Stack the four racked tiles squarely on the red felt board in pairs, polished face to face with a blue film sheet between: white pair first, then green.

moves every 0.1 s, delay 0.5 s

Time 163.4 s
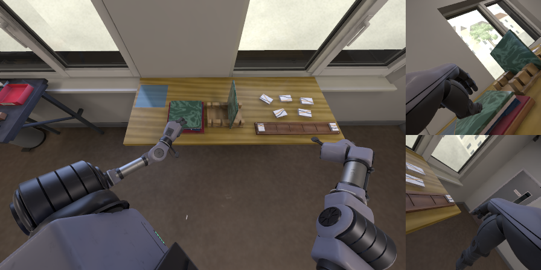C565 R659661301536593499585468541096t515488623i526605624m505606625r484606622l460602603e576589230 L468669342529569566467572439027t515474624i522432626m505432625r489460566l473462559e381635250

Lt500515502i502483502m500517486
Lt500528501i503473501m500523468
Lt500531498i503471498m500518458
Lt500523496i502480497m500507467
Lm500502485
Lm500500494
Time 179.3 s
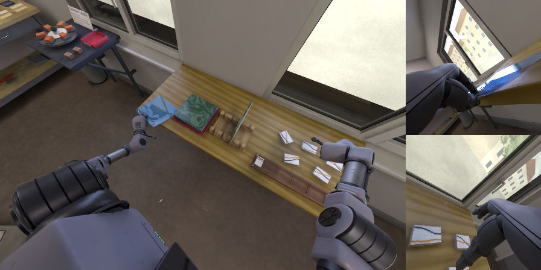C565 R664660304536593499585468541096t515488623i526605624m505606625r484606622l460602603e581588233 L404695374489570570513571431000t515462625i521449626m505456575r489460566l473462559e382628270

L511471517490500507500m500500497r500499498
L511472517491500507500m500500498r500499498
L509477514492500505500l500499499
L506485509494500503500t502493498m500500499
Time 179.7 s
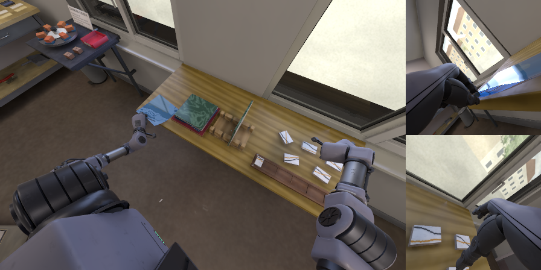C565 R664660304536593499585468541096t515488623i526605624m505606625r484606622l460602603e581588233 L405691376486572568511569428000t514460626i521448626m505456575r489460566l473462559e380626271

L503493504
L501498501500500501500
hold
hold
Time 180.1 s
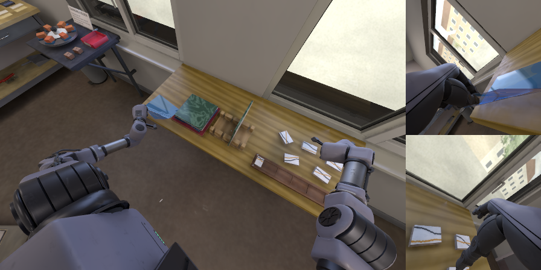C565 R664660304536593499585468541096t515488623i526605624m505606625r484606622l460602603e581588233 L409680382480580557505559419000t514459626i521448626m505456571r489459564l473462557e376618277

hold
Lr500500499
hold
L501499501
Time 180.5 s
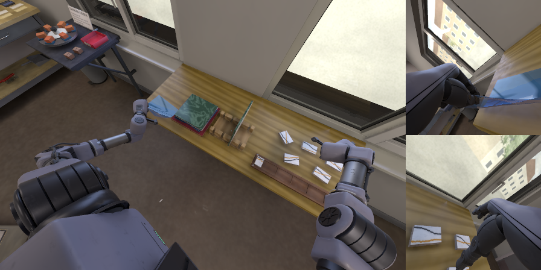C565 R664660304536593499585468541096t515488623i526605624m505606625r484606622l460602603e581588233 L411676384477582553503555416000t514460625i521448626m505456570r489459563l473462557e375616281

L503495503500499501500
L506490508500499502500
L510482514500499503500
L514475520501499505500
L517468525501498506500
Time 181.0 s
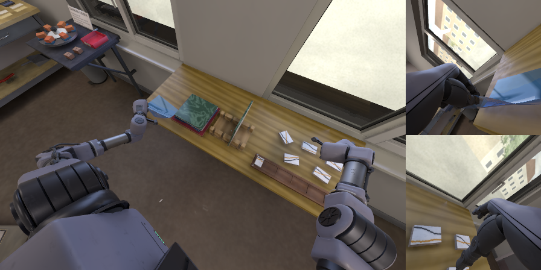C565 R664660304536593499585468541096t515488623i526605624m505606625r484606622l460602603e581588233 L410676384477582553503555417000t514460625i521448626m505456570r489459562l473462557e375616281

L520463529501497507500
L522461530501497507500
L523461529502498507500
L523461527502498507500
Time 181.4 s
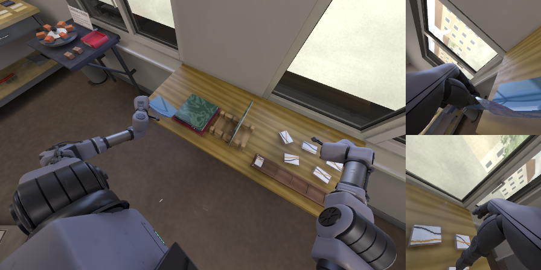C565 R664660304536593499585468541096t515488623i526605624m505606625r484606622l460602603e581588233 L413671388474581553502555417000t514460625i521448626m505456570r489459562l473462557e376616283

L524460526501499506500
L526459525500499504500
L527459522499499503500
L530461519499500502500
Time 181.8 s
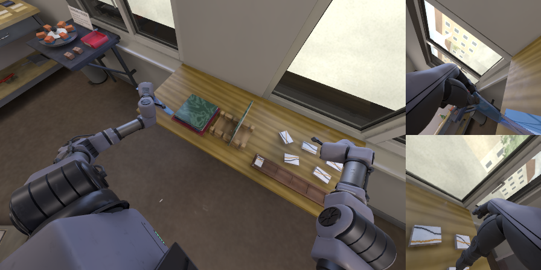C565 R664660304536593499585468541096t515488623i526605624m505606625r484606622l460602603e581588233 L421655400464577553500556417000t514459625i521448626m505456570r489459562l473462557e385621290

L534464518499500502500
L537472516499500502500
L542479516499500501500
L546486515499499501500
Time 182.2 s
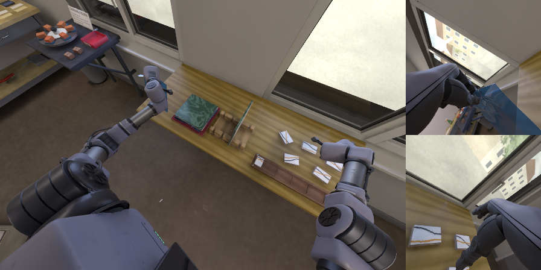C565 R664660304536593499585468541096t515488623i526605624m505606625r484606622l460602603e581588233 L431638411458574552497557418000t514459625i521448626m505456570r489459562l473462557e400627299

L548491515
L550494513
L553495512499500500500
L552496508
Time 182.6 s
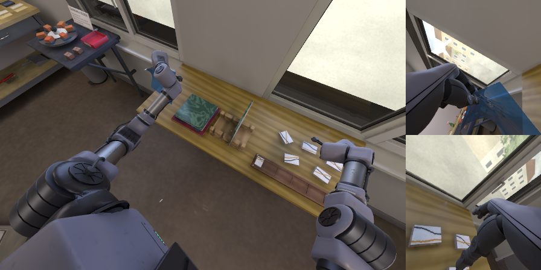C565 R664660304536593499585468541096t515488623i526605624m505606625r484606622l460602603e581588233 L446625418456574551496555416000t514459625i521448626m505456570r489459562l473462557e420629308

L550498505500500501500
L547501500500500501500
L546503496
L543505494
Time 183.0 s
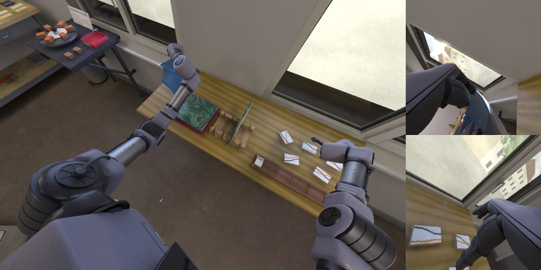C565 R664660304536593499585468541096t515488623i526605624m505606625r484606622l460602603e581588233 L466621424455574549496554416000t514459625i521448626m505456570r489459562l473462557e447627313

L539507494
L536510493
L531514492
L524519491
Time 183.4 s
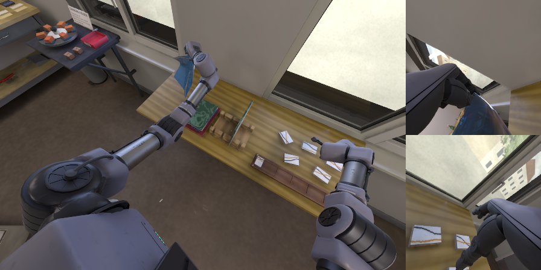C565 R664660304536593499585468541096t515488623i526605624m505606625r484606622l460602603e581588233 L487620425454574548496553415000t514459625i521448626m505456570r489459562l473462557e467620314

L517522490500500499500
L509524487501500499500
L502522483502500499500
L494518479503500498500
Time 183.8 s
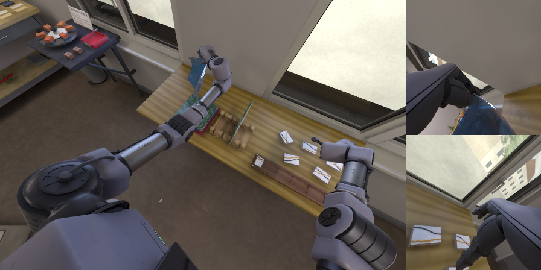C565 R664660304536593499585468541096t515488623i526605624m505606625r484606622l460602603e581588233 L504624422454574549496553415000t514459625i521448626m505456570r489459562l473462557e479615312

L488513475503500498500
L484510471503500498500
L482507470503500498500
L480507468
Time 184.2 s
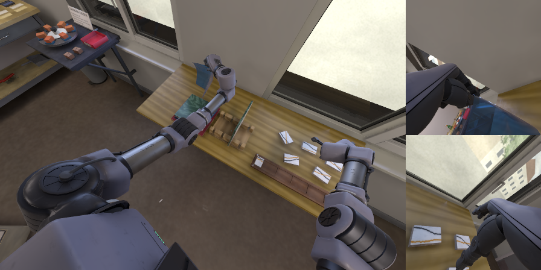C565 R664660304536593499585468541096t515488623i526605624m505606625r484606622l460602603e581588233 L510633417455574549497554416000t514459625i521448626m505456570r489459562l473462557e482615309

L479507467501500499500
L479508467501500499500
L479509467502499499500
L480512468502499499500
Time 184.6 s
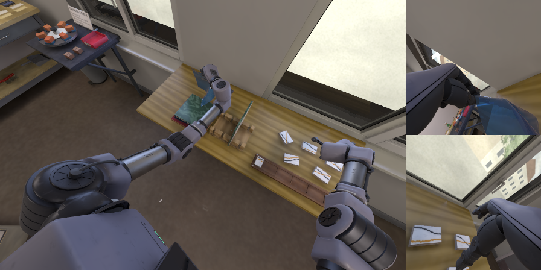C565 R664660304536593499585468541096t515488623i526605624m505606625r484606622l460602603e581588233 L505638406457573553498558418000t514459625i521448626m505456570r489459562l473462557e476628300

L481516468502500499500
L480519468503500499500
L480522469503500499500
L481525471504499498500
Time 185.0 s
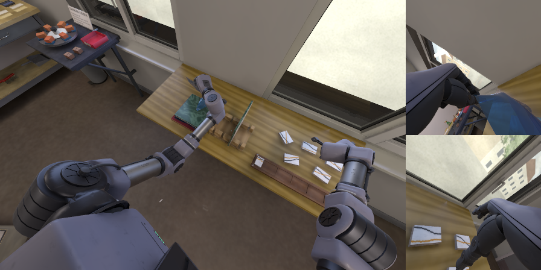C565 R664660304536593499585468541096t515488623i526605624m505606625r484606622l460602603e581588233 L496641393459573555499559420000t514460625i521448626m505456570r489459562l473462557e467640287

L483527473505499497500
L486525477505500497500
L488523481504500497500
L492517487503500498500
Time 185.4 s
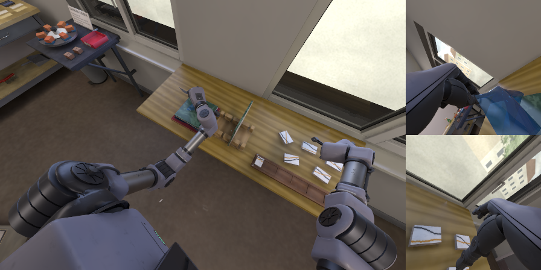C565 R664660304536593499585468541096t515488623i526605624m505606625r484606622l460602603e581588233 L488647379460572557500562422000t514460625i521448626m505456570r489459562l473462557e457647274

L495511492502500499500
L498505497
hold
hold
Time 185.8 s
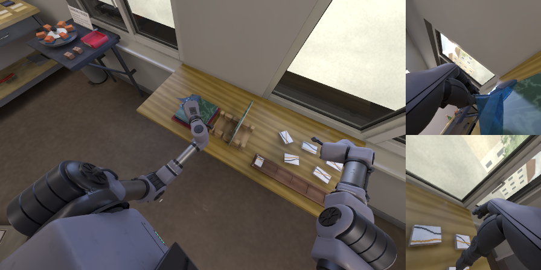C565 R664660304536593499585468541096t515488623i526605624m505606625r484606622l460602603e581588233 L481658369463569562503567426000t514460625i521448626m505456570r489459562l473462557e447651262

L500500500
hold
hold
hold
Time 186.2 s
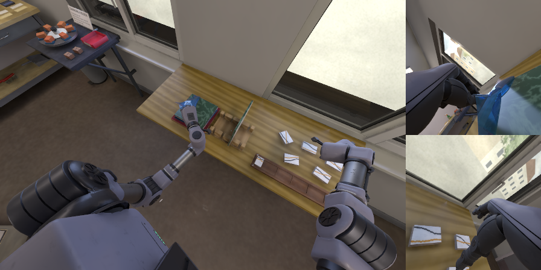C565 R664660304536593499585468541096t515488623i526605624m505606625r484606622l460602603e581588233 L479662366464568564504569428000t514460625i521448626m505456570r489459562l473462557e443652258

hold
hold
hold
hold
hold
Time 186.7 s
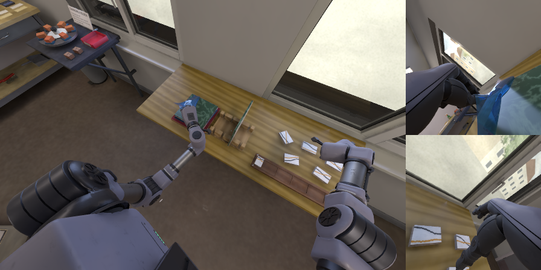C565 R664660304536593499585468541096t515488623i526605624m505606625r484606622l460602603e581588233 L479662366464568564504569428000t514460625i521448626m505456570r489459562l473462557e443652258

hold
hold
hold
hold
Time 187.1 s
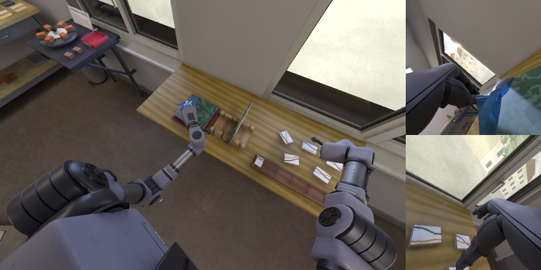C565 R664660304536593499585468541096t515488623i526605624m505606625r484606622l460602603e581588233 L479662366464568563504569428000t514460625i521448626m505456570r489459562l473462557e443652258

hold
hold
hold
hold
hold
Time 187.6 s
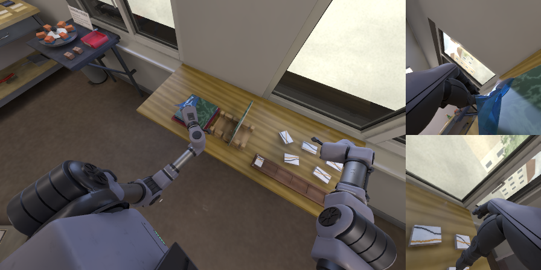C565 R664660304536593499585468541096t515488623i526605624m505606625r484606622l460602603e581588233 L479662366464568563504569428000t514460625i521448626m505456570r489459562l473462557e443652258

L500497502499499500500
L501493505498499501500
L502486510497498502500
L502481513495497503500
L503477516493496504500
L503475518492495504500
L504477519493494504500
L504479519493494504500
L504480519493495503500
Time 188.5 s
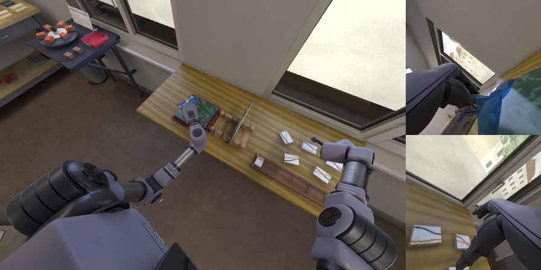C565 R664660304536593499585468541096t515488623i526605624m505606625r484606622l460602603e581588233 L480659368462569561504567426000t514460625i521448626m505456570r489459562l473462557e445652260

L504481519493495503500
L504484517494495503500
L504486515495495502500
L503490511496496502500
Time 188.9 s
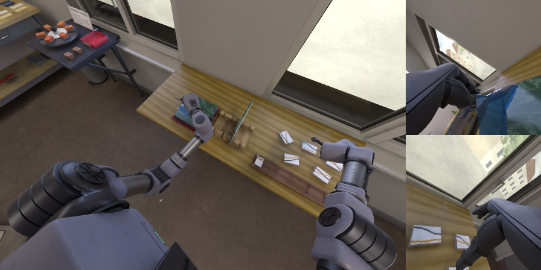C565 R664660304536593499585468541096t515488623i526605624m505606625r484606622l460602603e581588233 L481650375454573551506560420000t514460625i521448626m505456570r489459562l473462557e453649270

L501493507
L500497503499499501500
L500499501
hold
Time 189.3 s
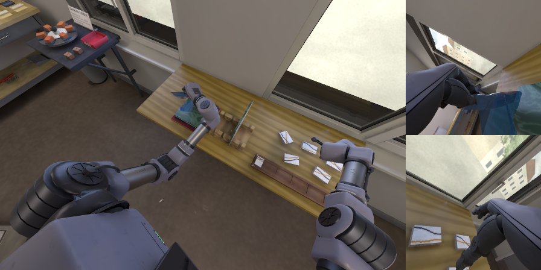C565 R664660304536593499585468541096t515488623i526605624m505606625r484606622l460602603e581588233 L482642382447575540510552415000t514460625i521448626m505456570r489459562l473462557e461644282

hold
hold
hold
hold
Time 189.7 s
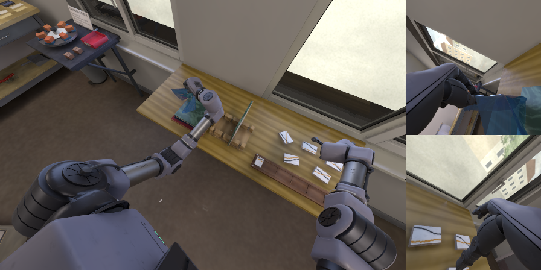C565 R664660304536593499585468541096t515488623i526605624m505606625r484606622l460602603e581588233 L482639385444575535512549414000t514459625i521448626m505456570r489459562l473462557e465641287

hold
hold
L502497501499500500500
L504494503498501500500
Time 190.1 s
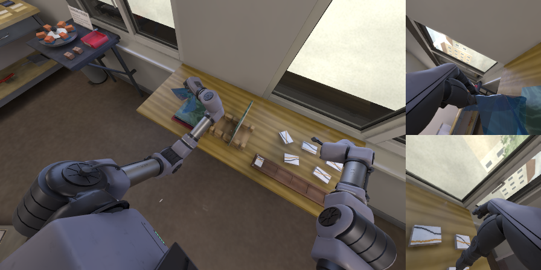C565 R664660304536593499585468541096t515488623i526605624m505606625r484606622l460602603e581588233 L483639385444575535512549414000t514459625i521448626m505456570r489459562l473462557e465641287

L507488507496502501500
L509483509494502503500
L512479510492503503500
L514477510491504504500
L515479509490505505500
L516481508489505505500
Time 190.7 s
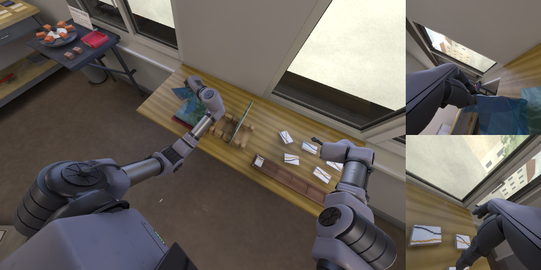C565 R664660304536593499585468541096t515488623i526605624m505606625r484606622l460602603e581588233 L484637386444576534511547413000t514459625i521448626m505456570r489459562l473462557e466640288

L515484506489505505500
L514487505490505504500
L510491503492505503500
L507494502495503502500
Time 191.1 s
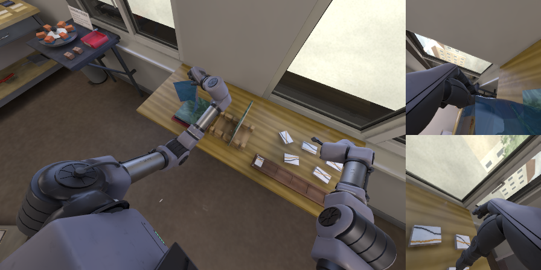C565 R664660304536593499585468541096t515488623i526605624m505606625r484606622l460602603e581588233 L489629390442576528505537407000t513459625i521448626m505456570r489459562l473462557e472634294

L503497501498502502500
hold
L500500500500500500500
hold
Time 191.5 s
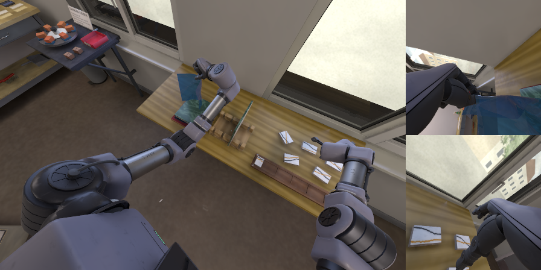C565 R664660304536593499585468541096t515488623i526605624m505606625r484606622l460602603e581588233 L495623392438576520496523403000t513459625i521448626m505456570r489459562l473462557e479626300

hold
hold
hold
hold
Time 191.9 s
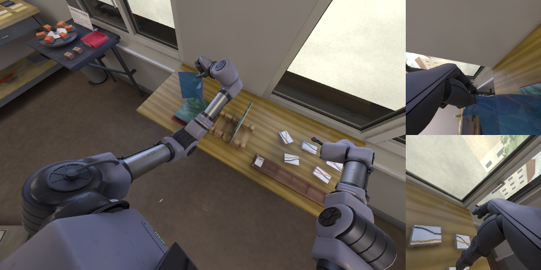C565 R664660304536593499585468541096t515488623i526605624m505606625r484606622l460602603e581588233 L496621392437575520493520402000t513459625i521448626m505456570r489459562l473462557e481624301

hold
hold
hold
hold
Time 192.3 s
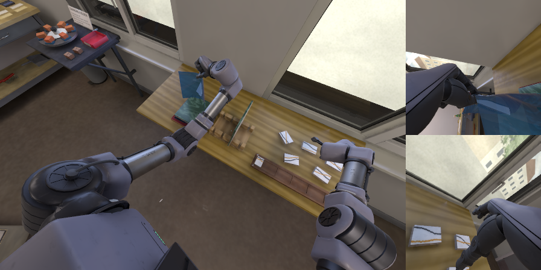C565 R664660304536593499585468541096t515488623i526605624m505606625r484606622l460602603e581588233 L496621392437575520493520402000t513459625i521448626m505456570r489459562l473462557e481624301

hold
hold
hold
hold
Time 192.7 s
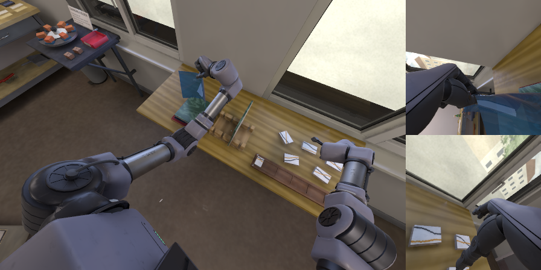C565 R664660304536593499585468541096t515488623i526605624m505606625r484606622l460602603e581588233 L496621392437575520493520402000t513459625i521448626m505456570r489459562l473462557e481624301

B504500500
B517498500
B533497500
B544495500
L503498502 B545495500
B537496500
B521498500
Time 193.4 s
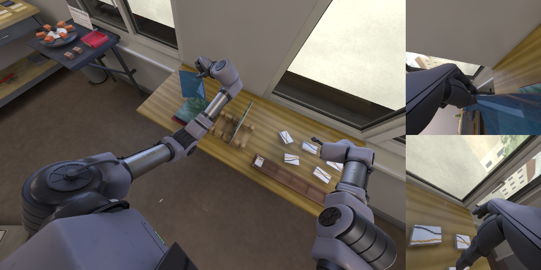C565 R664661304536593499585468541096t515488623i526605624m505606625r484606622l460602603e581588233 L496622393437575519493520402000t513459625i521448626m505456570r489459562l473462557e481623301

hold
hold
hold
hold
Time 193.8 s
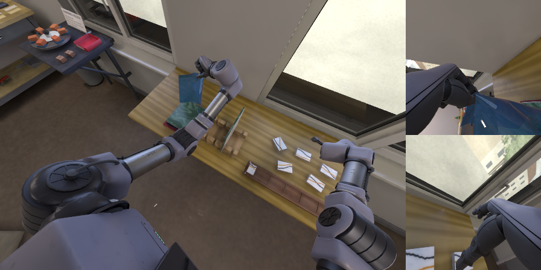C565 R664662304536593499585468541096t515488623i526605624m505606625r484606622l460602603e580591231 L495624391437575519494520402000t513459625i521448626m505456570r489459562l473462557e480626298

hold
hold
hold
hold
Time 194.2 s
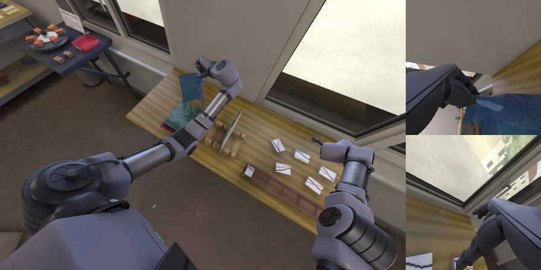C565 R662661299535593499585468541096t515488623i526605624m505606625r484606622l460602603e580589229 L493622387437575519494520402000t513459625i521448626m505456570r489459562l473462557e480624296

L501500502
L502501504500499500500
L503501507500498500500
L504501509500497500500
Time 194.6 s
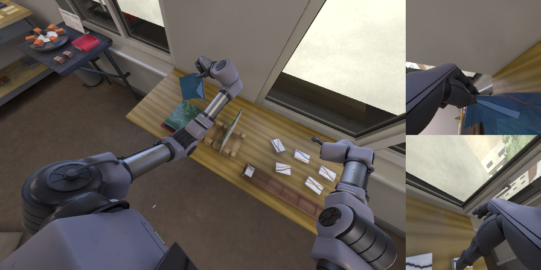C565 R662661300536593499585468541096t515488623i526605624m505606625r484606622l460602603e580589229 L494622387437575519494520402000t513459625i521448626m505456570r489459562l473462557e480624296

L505501512500496500500
L506502514501496500500
L507502515501496499500
L507503515500495499500
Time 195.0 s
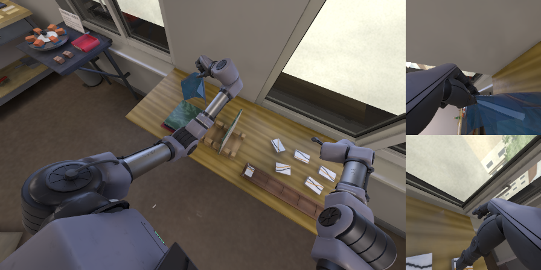C565 R662661300536593499585468541096t515488623i526605624m505606625r484606622l460602603e580589229 L494622389437575519495520402000t513459625i521448626m505456570r489459562l473462557e480623297

L506502514500496500500
L505501511500497500500
L503501508501498500500
L502501505
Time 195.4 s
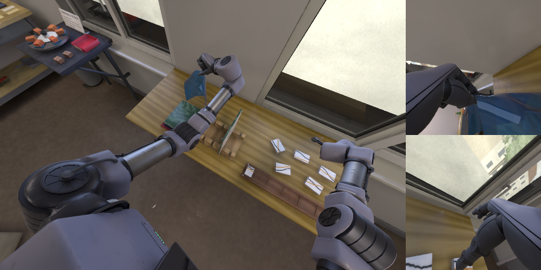C565 R662661300536593499585468541096t515488623i526605624m505606625r484606622l460602603e579589229 L496623393436575516500520402000t513459625i521448626m505456570r489459562l473462557e482618300

L501501502500499500500
hold
hold
L500500500
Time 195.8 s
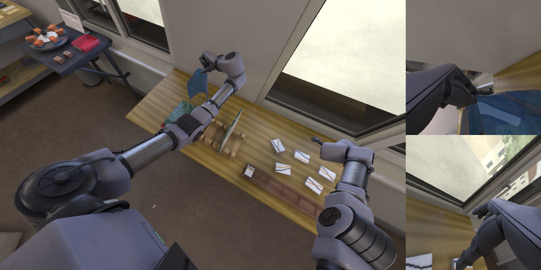C565 R662661300536593499585468541096t515488623i526605624m505606625r484606622l460602603e579589229 L499623398435575512506520402000t513459625i521448626m505456570r489459562l473462557e485610304

hold
hold
hold
hold
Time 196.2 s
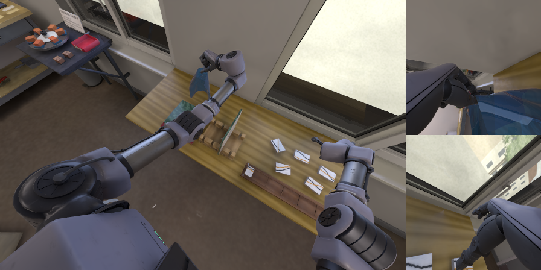C565 R662661300536593499585468541096t515488623i526605624m505606625r484606622l460602603e579589229 L499624399435575511507521402000t513459625i521448626m505456570r489459562l473462557e486608306

hold
hold
hold
hold
